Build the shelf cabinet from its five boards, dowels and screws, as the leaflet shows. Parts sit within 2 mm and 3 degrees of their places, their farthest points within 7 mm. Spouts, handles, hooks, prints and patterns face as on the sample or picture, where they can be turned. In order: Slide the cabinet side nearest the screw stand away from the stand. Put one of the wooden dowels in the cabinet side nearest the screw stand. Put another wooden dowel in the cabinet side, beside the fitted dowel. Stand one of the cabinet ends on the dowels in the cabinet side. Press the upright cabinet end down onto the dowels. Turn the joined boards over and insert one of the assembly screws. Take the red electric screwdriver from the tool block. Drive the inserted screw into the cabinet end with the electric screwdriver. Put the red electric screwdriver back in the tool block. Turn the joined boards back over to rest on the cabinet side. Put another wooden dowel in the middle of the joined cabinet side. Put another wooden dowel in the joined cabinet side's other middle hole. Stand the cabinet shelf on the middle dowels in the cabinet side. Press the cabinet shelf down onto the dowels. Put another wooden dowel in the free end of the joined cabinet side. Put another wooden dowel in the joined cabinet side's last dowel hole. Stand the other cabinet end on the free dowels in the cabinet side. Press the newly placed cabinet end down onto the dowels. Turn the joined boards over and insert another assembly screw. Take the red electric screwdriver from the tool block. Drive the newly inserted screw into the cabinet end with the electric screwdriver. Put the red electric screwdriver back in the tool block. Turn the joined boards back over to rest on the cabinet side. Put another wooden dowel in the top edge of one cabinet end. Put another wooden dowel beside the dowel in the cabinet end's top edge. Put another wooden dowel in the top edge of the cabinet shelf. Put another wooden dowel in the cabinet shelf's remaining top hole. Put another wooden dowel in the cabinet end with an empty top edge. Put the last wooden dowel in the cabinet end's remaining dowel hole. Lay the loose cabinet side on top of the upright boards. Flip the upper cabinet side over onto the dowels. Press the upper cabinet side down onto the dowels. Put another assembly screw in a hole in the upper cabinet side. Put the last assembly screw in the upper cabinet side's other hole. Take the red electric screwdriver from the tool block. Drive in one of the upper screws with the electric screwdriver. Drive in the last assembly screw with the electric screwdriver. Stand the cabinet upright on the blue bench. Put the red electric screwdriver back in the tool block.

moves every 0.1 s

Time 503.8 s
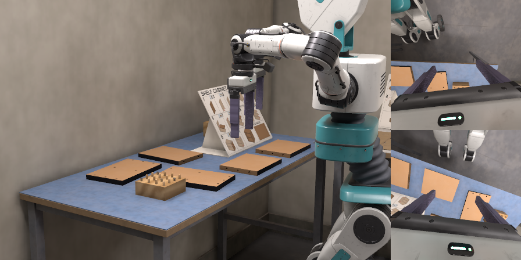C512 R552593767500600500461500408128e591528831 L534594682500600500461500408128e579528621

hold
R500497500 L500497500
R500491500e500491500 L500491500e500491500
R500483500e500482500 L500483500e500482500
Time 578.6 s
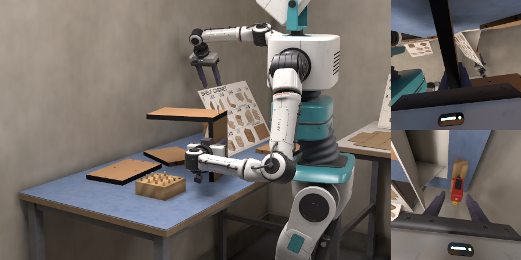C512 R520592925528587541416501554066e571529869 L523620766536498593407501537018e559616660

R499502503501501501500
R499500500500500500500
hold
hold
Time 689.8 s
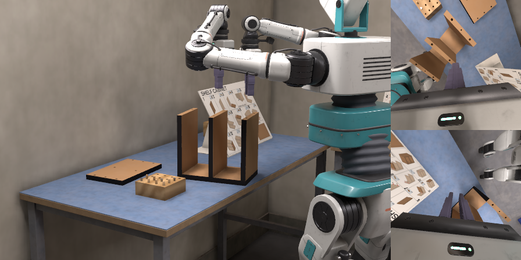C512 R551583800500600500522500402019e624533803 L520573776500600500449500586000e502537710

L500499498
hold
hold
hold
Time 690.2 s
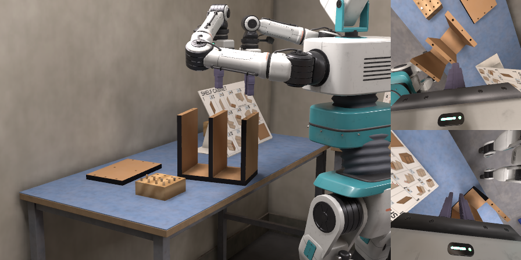C512 R551582799500600500522500402019e623533803 L520573775500600501448499586000e502537709

hold
hold
B501500504
B503500512
B506500522
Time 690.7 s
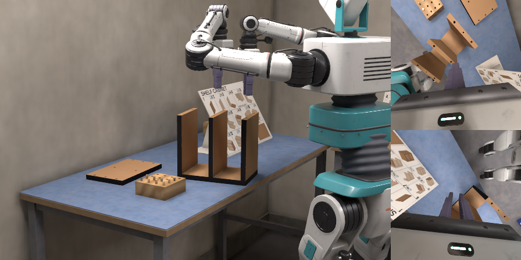C512 R548582798500600500524500403019e622533803 L518572773500600501446499584000e502537708

B508500531
R499500499 L499500499 B511500540
R499500499 B513501549
B515501557
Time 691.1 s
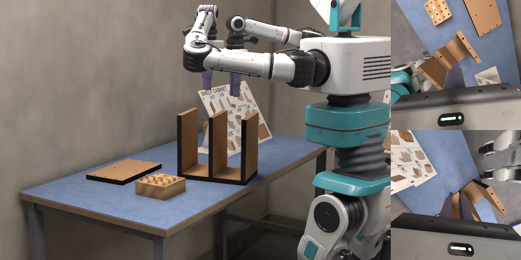C512 R536582791500600500535500406019e608533804 L509572763499600501437499578000e500537695

B516501563
B518501568
L500500499 B519501572
R499500499 B520501575
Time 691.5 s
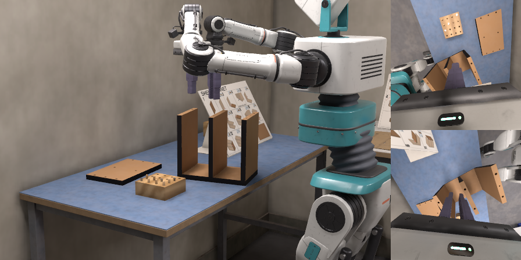C512 R514583773500600500556500417019e583533803 L494573739499600501421499561000e501537674

B520502578
B520502579
B520502578
L500500500 B520501576
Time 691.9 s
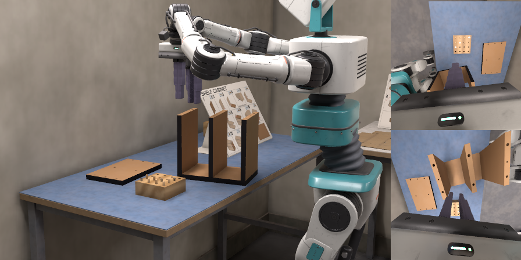C512 R496582748500600500574500433019e556533795 L485573711499600500408499540000e507537650

B519501573
B518501568
B517501563
B515501557
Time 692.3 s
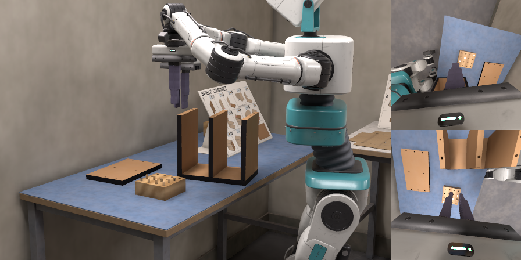C512 R486582725500600500587500450019e535533783 L483573687499600500402499520000e518537631

R500500501 L500500501 B513501550
B511500541
B508500532
B506500523
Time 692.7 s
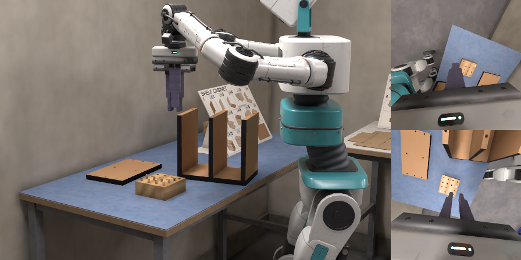C512 R482583713500600500592500460019e523533773 L484573674499600500400499509000e526537620

R501500501 L500500501 B504500514
R500500501
hold
hold
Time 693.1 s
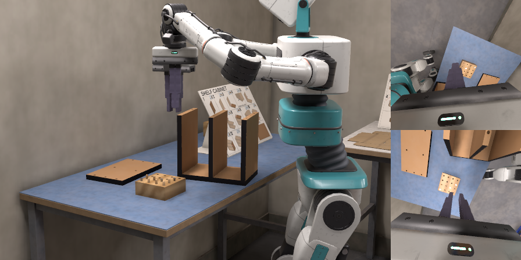C512 R482582710500600500592500462019e521533772 L484573672499600500400499507000e528537619

hold
R500500500 L500500500
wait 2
R500511499
R500525499
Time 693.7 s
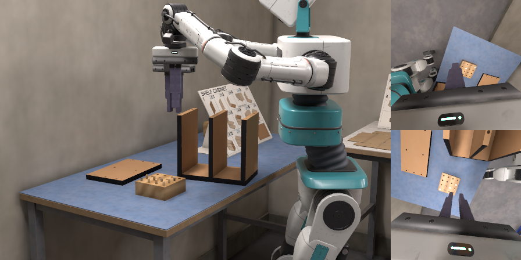C512 R482584710500600500592500462019e520534772 L484573672499600500400499507000e528537619

R499541499
R499553498500499500500
R500560497
R500562496500499500500e501531501
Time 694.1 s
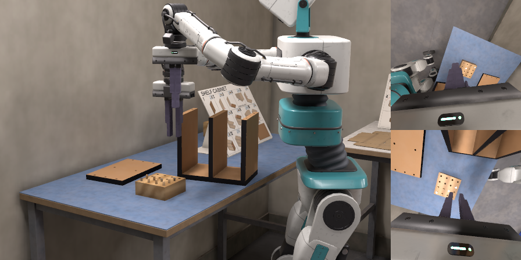C512 R482606709500600501593500463019e519547773 L484573672499600500400499507000e528537619

R500560497e502528498
R500554497500499501500e503525497
R500541498
R500527499
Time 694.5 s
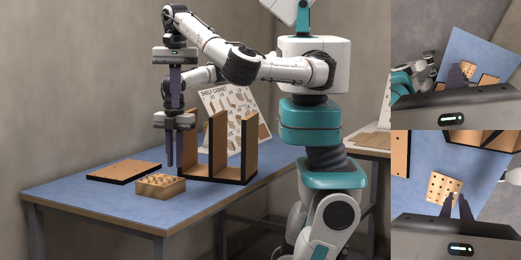C512 R482630708500600501593500464019e520558772 L484573671499600500400499507000e528537619

R500514500
hold
hold
hold
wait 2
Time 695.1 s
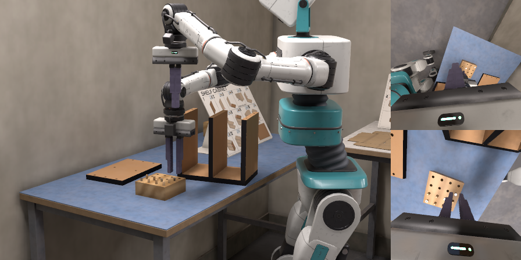C512 R482633708500600501593501464019e521560772 L484573672499600500400499507000e528537619

R502499499
R503498499
hold
hold
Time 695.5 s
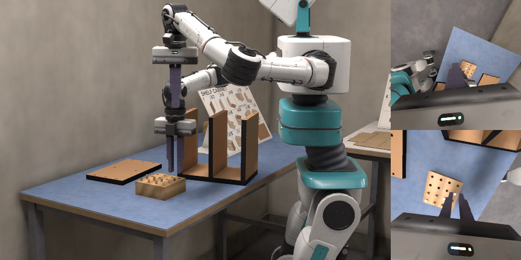C512 R482633708500600501593501464019e521560772 L484573672499600500400499507000e528537619

R499505500
R498510501
R498512501
R498511500
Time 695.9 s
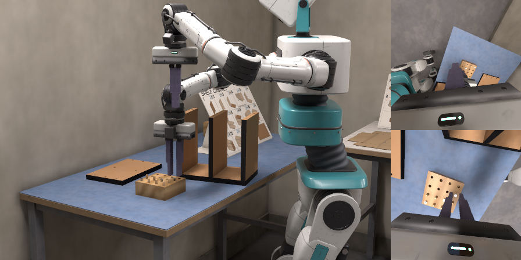C512 R482636708500600501593500464019e521561771 L484573672499600500400499507000e528537619

R499509500
R500508500500500500481
hold
hold
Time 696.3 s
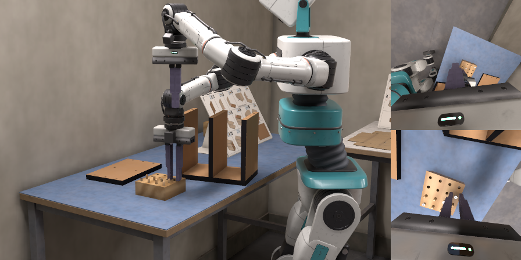C512 R482640708500600501593500464015e522563771 L484573672499600500400499507000e528537619

hold
R500500500
hold
R500498500 L500500501500499500540
R500489500 L503500506502495498540e500495501
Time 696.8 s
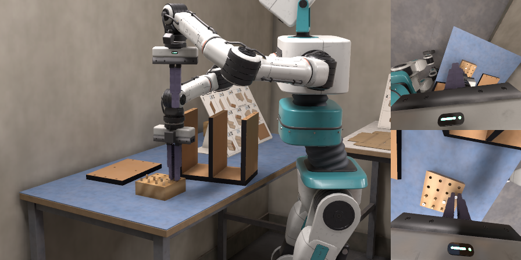C512 R482639708500600501593500464008e522563771 L484573672500600501400500505000e527537619

R500479500 L506500513505490496540e501490501
R500471500 L509500522508483494540e501491501
R499467502 L512499529510476491528
R497470511500499499500 L514499533512473490500
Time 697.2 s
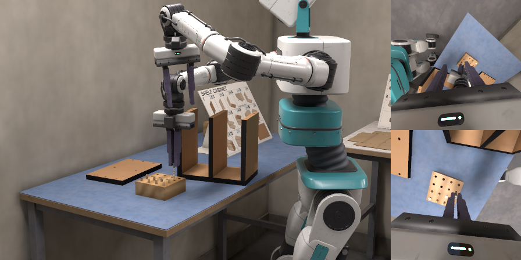C512 R481626709500600500593501464008e520557772 L489572683509599514404512477056e528534619

R495475523500498499500 L514501535512473489500
R492477537500497500500e495486537 L514501535511473487500
R489477548500496500500e496486543 L514502536511473486500
R488475555500495499500e499488545 L514503535510474485500
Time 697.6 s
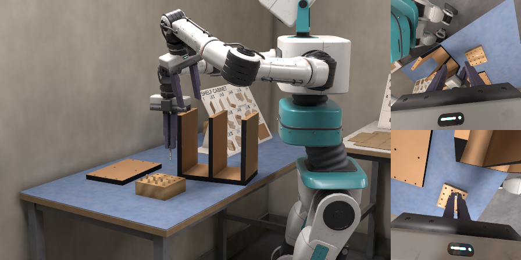C512 R478616724499600500595501468008e518552787 L494573696516593533421532447056e527538619

R488475556500495499500e502487544 L514505533510475483500
R488475556500496499500 L513506533509475481500
R488474557501496500500 L513507533509476480500
R492474557501495500500 L513507533508477479500e501511498
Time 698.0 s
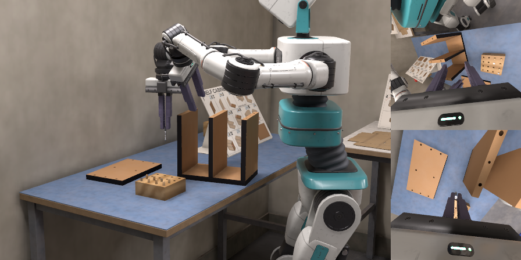C512 R472603752500600500597500476008e520546806 L501576713525579555464561429056e527543618

R498474557501495499500 L513507532507478478500e501511498
R506474556500496499500 L513507533507480477500e500513500
R512475556500496500500 L513507533507481476500
R518475555501496500500 L513506532506482474500
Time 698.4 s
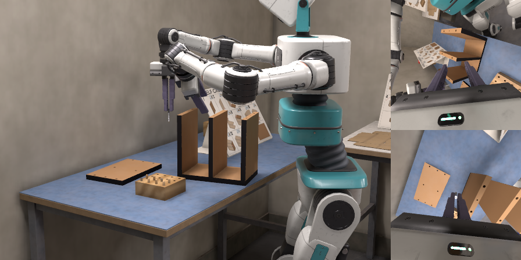C512 R476592777500600500598500483008e528541825 L507579728532563571511572432056e527549618

R522474553501495499500e527487539 L513506532506483473500
R522474553500495499500e531481537 L513506532506484473500
R523475553500496499500e533482534 L513506531505486472500
R522476550500496499500e534485530 L512506531505488471500
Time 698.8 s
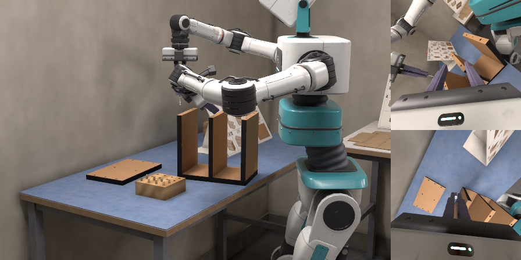C512 R486581801500600500599500490008e542535842 L513582742537542583555562445056e527557620

R520478545501496499500e529489523 L512505531505489471500
R516484535501497499500e523492516 L512506531504491470500
R510489523e516492510 L512506530504492470500e501538517
R504494511e508494504 L511506530504493470500e507549520
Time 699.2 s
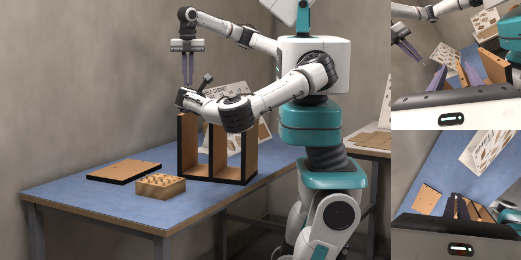C512 R492574814500600500600500493008e553531850 L519585756539519590585531457056e526570627

R501498503 L511506529504494470500e511549521
L509508524504495474500e513541519
L507511519503496480500e515535516
L504521511502498489500
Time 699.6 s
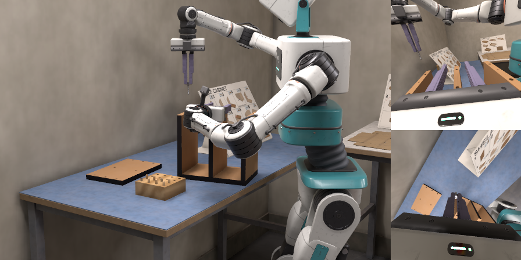C512 R492574814501600500600499493008e553530850 L522588765537502593593503463056e531589635

L501532504
L500539500500500500500
L500544500
L500546500
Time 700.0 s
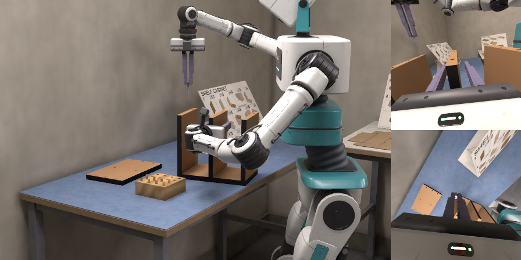C512 R492574814501600500600499493008e553530850 L522604766536500593593500464056e537598639

L501544500
L501536500
L500526500
L499513500
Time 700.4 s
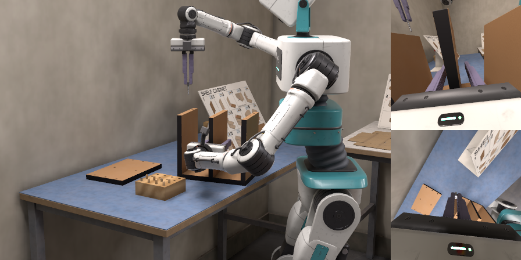C512 R492574814501600500600499493008e553530850 L522621766537500593593500463056e541604644

L500504500
hold
hold
L499506500
L499510500500499500460
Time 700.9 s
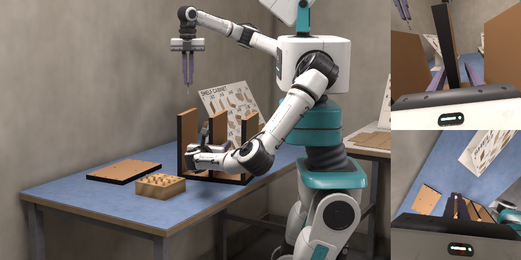C512 R492574814501600500600499493008e553530850 L522622766536500593593500464056e541604645

L500507500500499500460e500501501
L500502500500500500460e498498500
L500501500500500500460e498499500
L501500500500500500470e499500500
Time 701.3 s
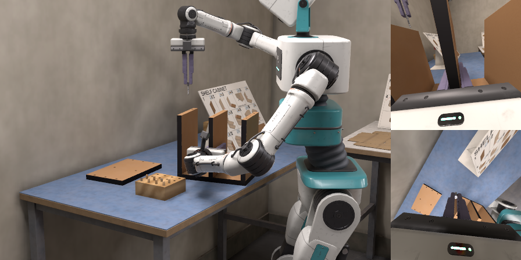C512 R492574814501600500600499493008e553530850 L522624766536500593593500464020e541604645

L501500500
hold
hold
L500498500
L500489501501499503500
